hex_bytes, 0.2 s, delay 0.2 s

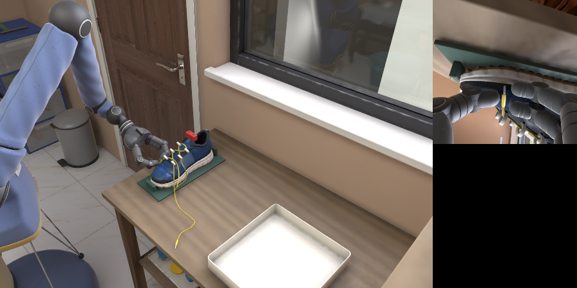R -233 903 1120, 68 50 -53, 57 9 82, 15, tips 0 -19 158, 15 18 160, -15 18 160. Base. Camera 961, -1 59 81, 100 2 0

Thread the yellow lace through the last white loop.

8007FB808800800800F728008377F98007C27FF8007C27FF800800800
